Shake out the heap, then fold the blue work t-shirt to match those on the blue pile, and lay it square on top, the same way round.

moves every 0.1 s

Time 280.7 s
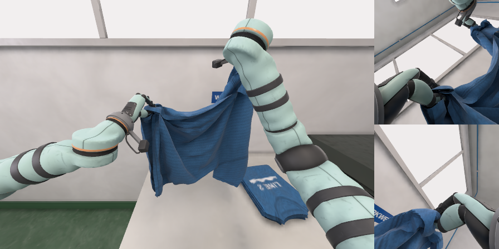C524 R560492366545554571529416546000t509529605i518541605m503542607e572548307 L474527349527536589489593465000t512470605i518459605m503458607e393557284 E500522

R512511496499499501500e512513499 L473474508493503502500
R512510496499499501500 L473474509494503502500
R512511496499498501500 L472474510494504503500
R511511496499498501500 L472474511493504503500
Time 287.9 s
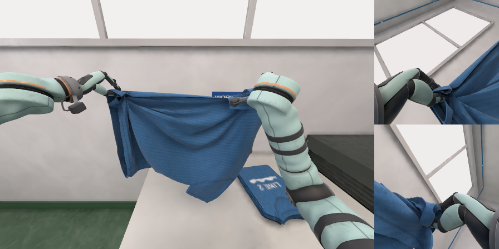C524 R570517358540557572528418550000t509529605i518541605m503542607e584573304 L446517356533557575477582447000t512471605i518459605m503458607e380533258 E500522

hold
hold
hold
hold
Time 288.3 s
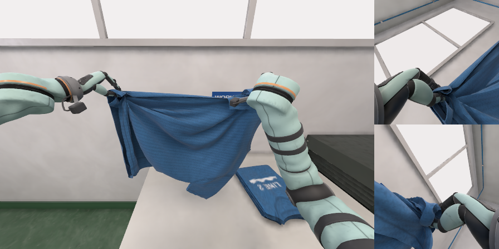C524 R570517358540557572528418550000t509529605i518541605m503542607e584573303 L446517356533557575477582447000t512471605i518459605m503458607e380533258 E500522

hold
hold
hold
hold
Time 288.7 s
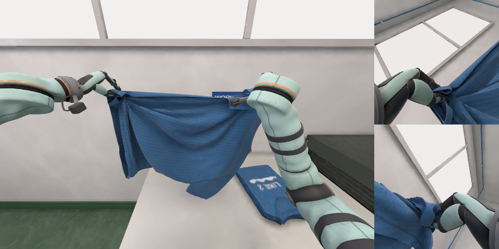C524 R570517358540557572528418550000t509529605i518541605m503542607e584573304 L446517356533557575477582447000t512471605i518459605m503458607e380533258 E500522

hold
hold
hold
hold
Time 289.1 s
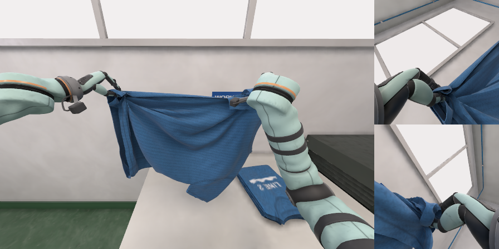C524 R570517358540557572528418550000t509529605i518541605m503542607e584573303 L446517356533557575477582447000t512471605i518459605m503458607e380533258 E500522

hold
hold
hold
hold
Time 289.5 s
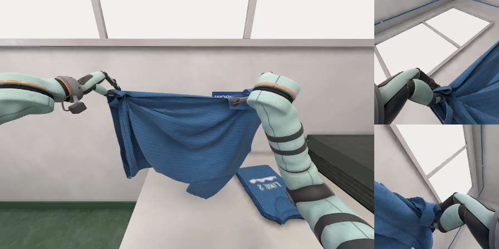C524 R570517358540557572528418550000t509529605i518541605m503542607e584573303 L446517356533557575477582447000t512471605i518459605m503458607e380533258 E500522

hold
hold
hold
hold
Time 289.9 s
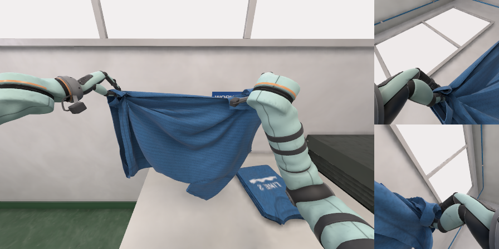C524 R570517358540557572528418550000t509529605i518541605m503542607e584573303 L446517356533557575477582447000t512471605i518459605m503458607e380533258 E500522

hold
hold
hold
Ri495471480
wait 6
B494500500
B483500500
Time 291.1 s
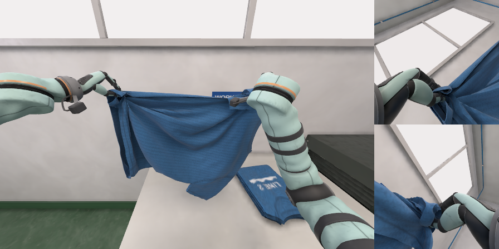C524 R570517358540558571528418550000t509529605i518541605m503542607e584573302 L446517356533558575477582447000t512471605i518459605m503458607e380533257 E500522

B470500500
B457500500
B448500500
B442500500
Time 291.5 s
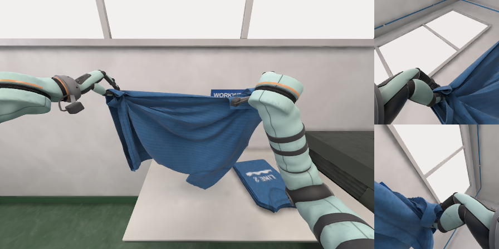C524 R570517357540557572528418550000t509529605i518541605m503542607e584573302 L446517355533557575477582447000t512471605i518459605m503458607e380533255 E500522

B440500500
B442500501
B448500501
B457500500
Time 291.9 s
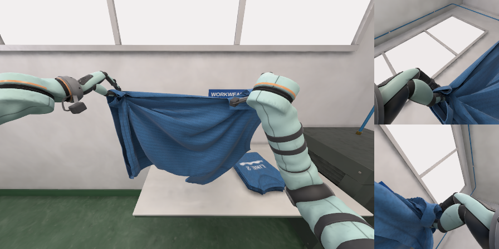C524 R570516358540557572528418550000t509529605i518541605m503542607e585573303 L446516356533557575477582448000t512471605i518459605m503458607e380534258 E500522

B468500500
B481500500
hold
hold
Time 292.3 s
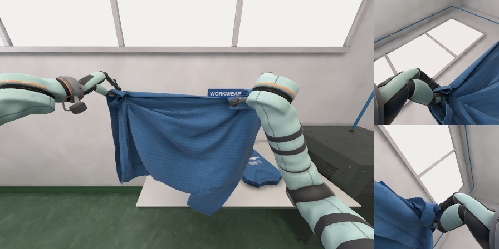C524 R570516359540557572528418549000t509529605i518541605m503542607e585573306 L446516357533557575477582448000t512471605i518459605m503458607e380534261 E500522

hold
hold
hold
hold
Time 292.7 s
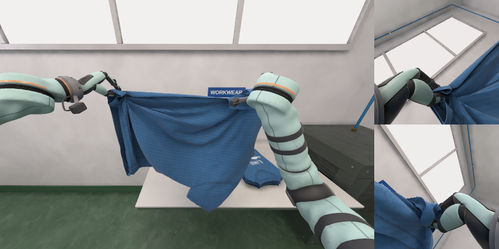C524 R570517358540557571528418550000t509529605i518541605m503542607e584573302 L446517356533558575477582447000t512471605i518459605m503458607e380533257 E500522

hold
hold
hold
R501499501 L501499501500500500500
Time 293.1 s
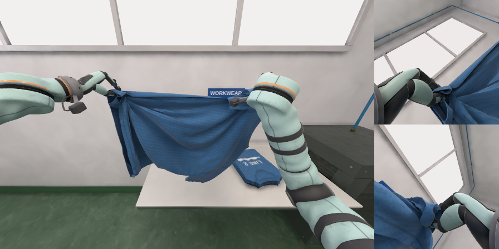C524 R570517358540557572528418550000t509529605i518541605m503542607e585573304 L446517356533557575477582447000t512471605i518459605m503458607e380533259 E500522

hold
hold
hold
hold
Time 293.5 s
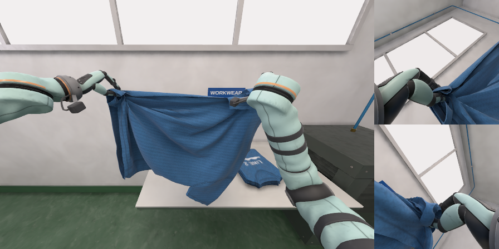C524 R570517358540557572528418550000t509529605i518541605m503542607e584573303 L446516356534557575477582448000t512471605i518459605m503458607e380533258 E500522

hold
hold
hold
hold
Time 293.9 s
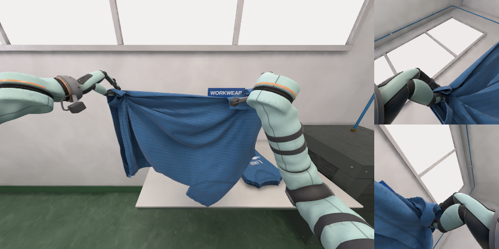C524 R570517358540557572528418550000t509529605i518541605m503542607e584573303 L446516356534557575477582448000t512471605i518459605m503458607e380533258 E500522

hold
hold
hold
hold
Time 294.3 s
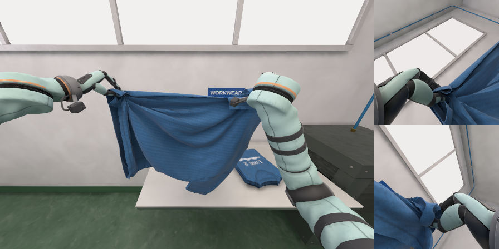C524 R570517358540557572528418550000t509529605i518541605m503542607e584573304 L446516356534557575477582448000t512471605i518459605m503458607e380533258 E500522

R501508496498498501500 L501509496498498501500
R500519493497496501500 L500520494497497502500
R499530491495494502500 L499531491495496503500
R498538489493492503500e501532489 L499540488493495503500
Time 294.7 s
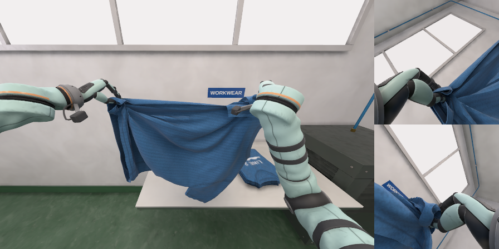C524 R569525356535561571526421555000t509529605i518541605m503542607e584580301 L445525354530561573478579443000t512471605i518459605m504458607e379535256 E500522

R498541488493491503500e505534485 L498543488492494503500
R499542489492492503500e506534483 L499543489492494503500
R500543491492492503500 L500543491492494503500i496529481
R501543494492492503500 L500543494492494503500
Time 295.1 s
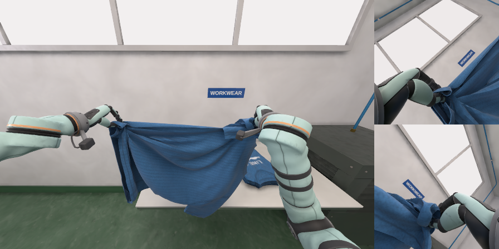C524 R568545352523570568522429567000t510529605i518541605m503542607e587595294 L444545350521570568481571433000t512471605i518459605m504458607e377538254 E500522

R501544497493493503500 L500543497493496503500
R501544499493496502500 L500544499494498502500
R501544499494498502500e514522475 L501544499494499502500
R500544499495499502500t510545471e515520474 L500543499495499502500
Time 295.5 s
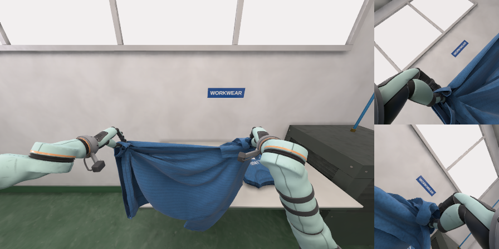C524 R568565351515577562519436574000t510529605i518541605m503542607e591607283 L444565349516577562481564425000t512471605i518459605m504458607e376544256 E500522

R501545499494500501500e512519474 L500543499495500502500
R501545499494500501500e511517474 L500543499495500502500
R501545499495500502500e511515475 L500544499495500501500
R501545500495500502500 L500544499494500501500
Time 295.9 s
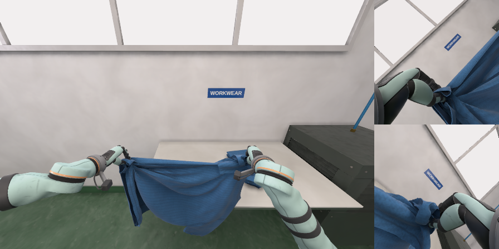C524 R568585351514582556520442579000t510528605i518541605m503542607e596614272 L444586349515581556480558421000t512471605i518459605m504458607e376553259 E500522

R501545500494500501500 L501544499494499502500e503519509
R501544499495500501500 L500543499495499502500e504519509
R502545499495500501500 L500543499495500502500
R502546499494500501500 L500544499495500502500
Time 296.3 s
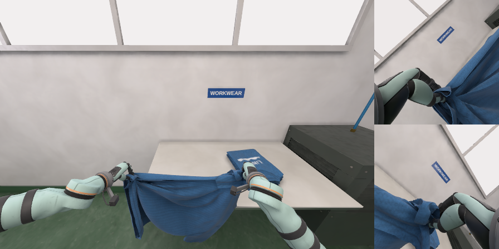C524 R568606351513586549521449583000t510528605i518541605m503541607e599619262 L444606349512586549479551416000t512471605i518459605m504458607e378562262 E500522

R501543501495499502500e505504485 L500542500495500502500
R500544502495500502500e505502488 L500542501495500501500
R501544504494500502500 L500542505495500501500
R501543508494500501500 L500542508494500502500
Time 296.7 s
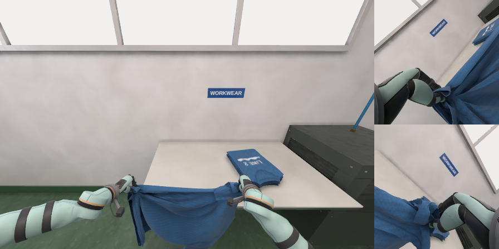C524 R568626352510590542523457587000t510528605i518541605m503541607e601621257 L444626351511590542478544413000t512471605i518459605m504458607e381573266 E500522

R501543512494500501500 L500542511494500502500
R501542513494500502500 L500540513495499502500e515517516
R501534511496499502500 L500531512496499502500e514512515
R501523508497499501500 L500521508497500501500e510509510
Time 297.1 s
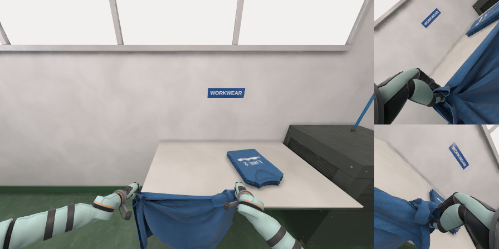C524 R567642357509593535523464590000t510528605i518541605m503541607e599621258 L444643355509593535478537410000t512471605i518459605m504458606e387581271 E500522

R501510503 L500509503498500501500e506505506
R500502499
L499497499
hold
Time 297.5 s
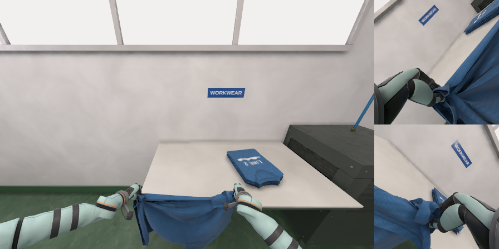C524 R567647358508594533523466591000t510528605i518541605m503541607e598621259 L444647356508594533477534409000t512471605i518459605m504458606e388582272 E500522

hold
hold
hold
hold
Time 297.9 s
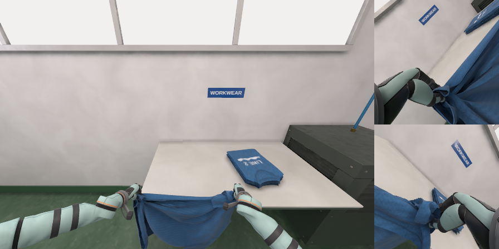C524 R567647358508594533523466591000t510528605i518541605m503541607e598621259 L444647357508594533477534409000t512471605i518459605m504458606e388582272 E500522

R501498499
E500503
E500521
E500550
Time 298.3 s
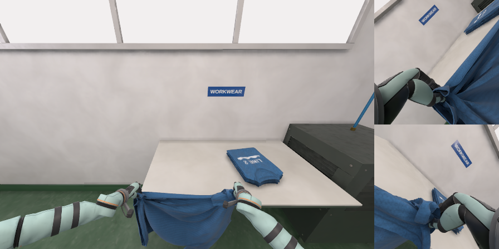C525 R567646359508594533523466591000t510528605i518541605m503541607e598621259 L444646357508594533477534409000t512471605i518459605m504458606e388581273 E500523

E500578
E500593
E500586
E500559
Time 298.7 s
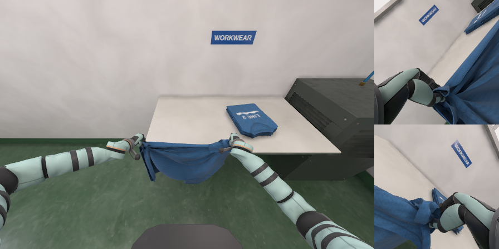C543 R567639361508594533523466591000t510528605i518541605m503541607e598613262 L444639360508594533477534409000t512471605i518459605m504459606e388574275 E500541

hold
hold
hold
hold
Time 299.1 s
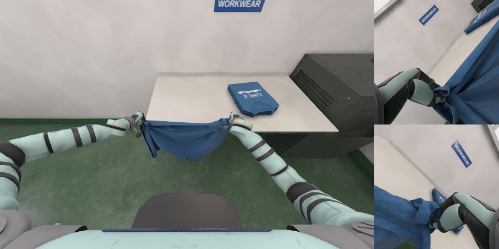C552 R567636364508594533523466591000t510528605i518541605m503541607e598610264 L444636362508594533477534409000t512471605i518459605m504459606e388571278 E500550

hold
hold
hold
hold
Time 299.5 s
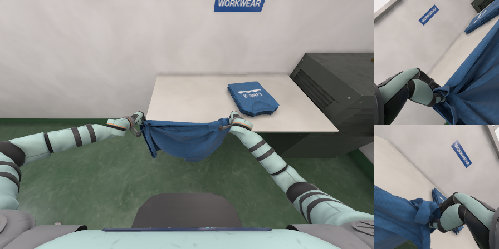C552 R567636364508594533523466591000t510528605i518541605m503541607e598610264 L444636362508594533477534409000t512471605i518459605m504459606e388571278 E500550

hold
hold
hold
hold
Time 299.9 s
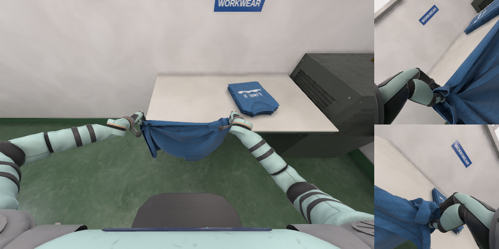C552 R567636364508594533523466591000t510528605i518541605m503541607e598610264 L444636362508594533477534409000t512471605i518459605m504459606e388571278 E500550

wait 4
R501498499 L500497499
Re502503503 Le499500502
R501497499e502506504 Le498502502
Re501510504 Le497503502
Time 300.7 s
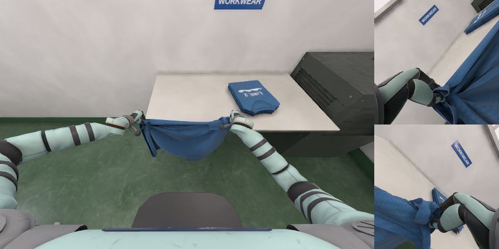C552 R568633363508594533523466591000t510528605i518541605m503541607e599609264 L444633361508594533477534409000t512471605i518459605m504459606e387569277 E500550

Re501512504 Le496503502
Re501514505 L500497499e495504502
Re501516506 Le495504503
R500497499e501517507 Le495504503
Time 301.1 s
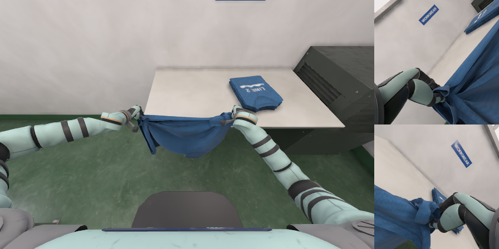C553 R567626361508594533523466591000t510528605i518541605m503541607e599608264 L444626359508594533477534409000t512471605i518459605m504459606e385563276 E500550

Re500519508 Le495505503
Re500520508 Le495505503
Re499520509 Le495505502
Re499519510 Le495505502
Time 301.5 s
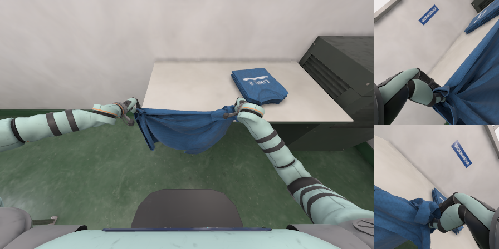C555 R567616357508594533523466591000t510528605i518541605m503541607e599607263 L444616355508594533477534409000t512471605i518459605m504459606e383556273 E500550

Re498520510 Le496505502
Re497520511 Le496505502
Re497520512 Le496506502
Re497520512 Le496506502
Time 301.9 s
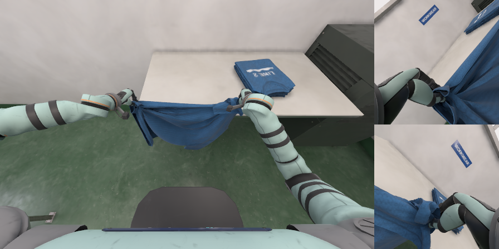C557 R568607353508594533523466591000t510528605i518541605m503541607e598607264 L444607352508594533477534409000t512471605i518459605m504459606e381550270 E500550

Re496520513 Le497506502
Re496519513 Le497506502
R501499499e496516512 Le498506501
Re496513509 L501498498e498505501
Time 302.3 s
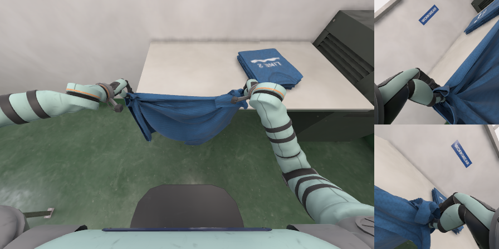C559 R568596348508594533523466591000t510528605i518541605m503541607e597605264 L444596346508594533477534409000t512471605i518459605m504459606e379542265 E500550

Re497510508 Le499503501
hold
R500500499e499504504 L500499499e500503501
Re499503502
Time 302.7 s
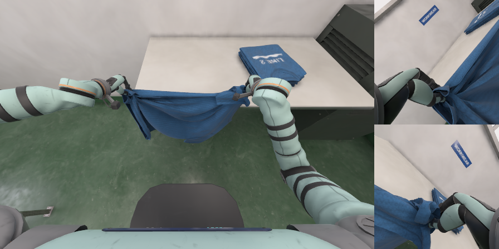C560 R567593347508594533523466591000t510528605i518541605m503541607e595605264 L444593345508594533477534409000t512471605i518459605m504459606e379540264 E500550

R501500499
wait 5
Ri495471480
hold
hold
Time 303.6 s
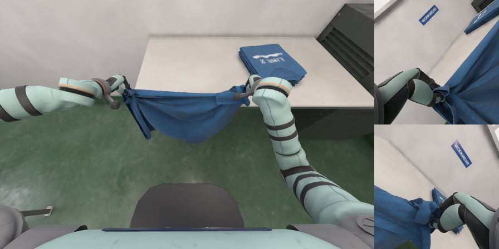C560 R568593347508594533523466591000t510528605i518541605m503541607e595605264 L444593345508594533477534409000t512471605i518459605m504459606e379540264 E500550

R501504504 L500503504
R501510510500499500500 L500509511500499500500
R501515517500498499500 L500515518500498500500
R501518523500498500500 L500518523500497500500
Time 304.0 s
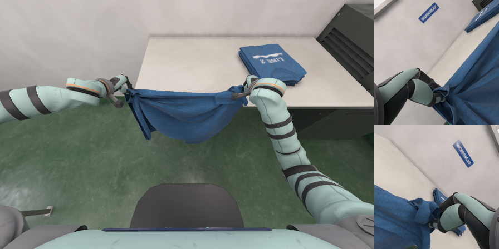C560 R568596350508594533522466591000t510528605i518541605m503541607e597604265 L444596349508594533478534409000t512471605i518459605m504459606e381544267 E500550

R501518526500497500500 L500517526501497500500
R501515527 L500514526501498500500
R501511527501498500500 L499511527
R500509527502499500500e500489515 L499508528501499500500
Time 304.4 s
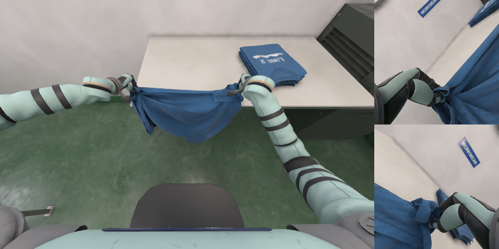C560 R567605363507594533519466592000t510528605i518541605m503541607e597601270 L444605362508594533481534408000t512471605i518459605m504459606e386551274 E500550

R501508529 L500507529502499500500
R501507530502500500500 L499506531
R501506531 L499505532502499500500e519505520
R501504531502499500500 L500503531503499500500
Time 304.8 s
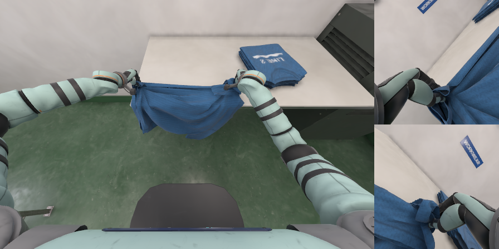C560 R567608377508593535519464592000t510528605i518541605m503541607e595596277 L444608375508593535482536408000t512471605i518459605m504459606e393554282 E500550

R500501525 L500501525
R501499518502500500500 L499499518
R501498509 L500497509
hold
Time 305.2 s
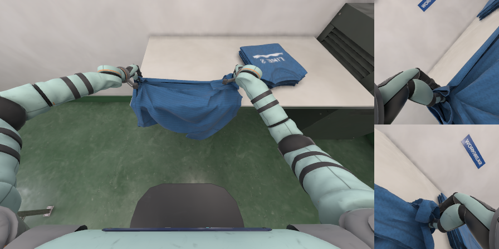C560 R567609385508593536518463591000t510528605i518541605m503541607e592592282 L444609384508593536482537409000t512471605i518459605m504459606e398555286 E500550

R500498499
hold
hold
hold
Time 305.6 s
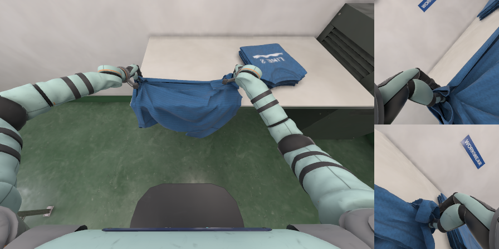C560 R567609386508593537518462591000t510528605i518541605m503541607e592592282 L444609384508593537482537409000t512471605i518459605m504459606e398555287 E500550

hold
hold
hold
hold
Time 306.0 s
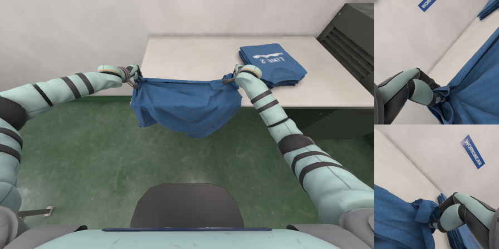C560 R567609386508593537518462591000t510528605i518541605m503541607e592592282 L444609384508593537482537409000t512471605i518459605m504459606e398555286 E500550

hold
hold
hold
hold
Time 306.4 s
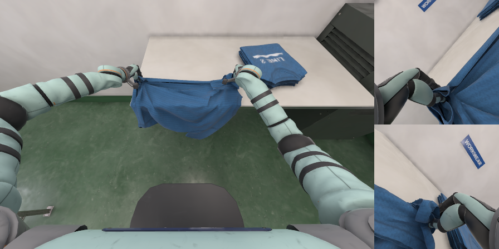C560 R567609386508593537518462591000t510528605i518541605m503541607e592592282 L444609384508593537482537409000t512471605i518459605m504459606e398555286 E500550

hold
hold
hold
hold
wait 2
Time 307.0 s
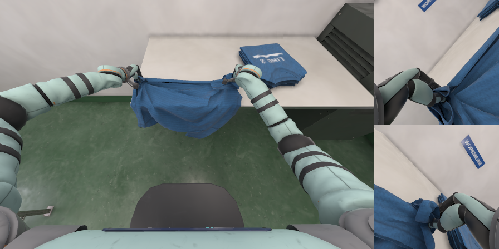C560 R567609386508593537518462591000t510528605i518541605m503541607e592592282 L444609384508593537482537409000t512471605i518459605m504459606e398555286 E500550

B501500500
B507500500
B517500500
B527500500
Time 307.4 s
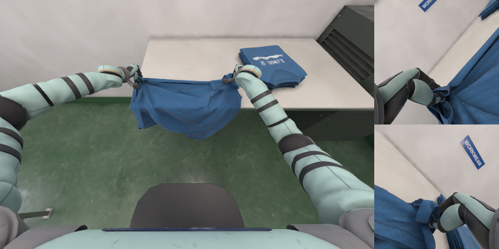C560 R567609387507592537518462591000t510528605i518541605m503541607e592592283 L444609385508593537482538409000t512471605i518459605m504459606e398555287 E500550

B536500501
B543500501
B549500501
B554500501
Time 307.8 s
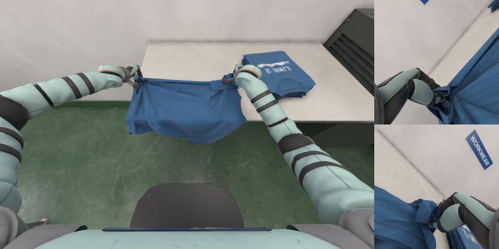C560 R567609386508593537518463591000t510528605i518541605m503541607e592592283 L444609384508593536482537409000t512471605i518459605m504459606e398555287 E500550

B557500500
B559500500
B558500501
B556500501
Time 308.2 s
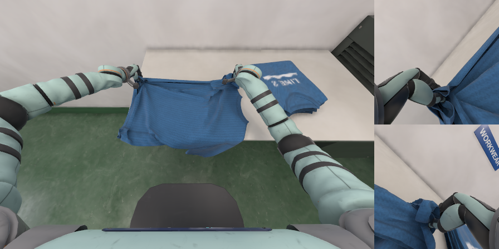C560 R567610385508593536518463591000t510528605i518541605m503541607e592592278 L444609384508593536482537409000t512471605i518460605m504459606e398555283 E500550

B552500501
B546500501
B539500500
B531500500
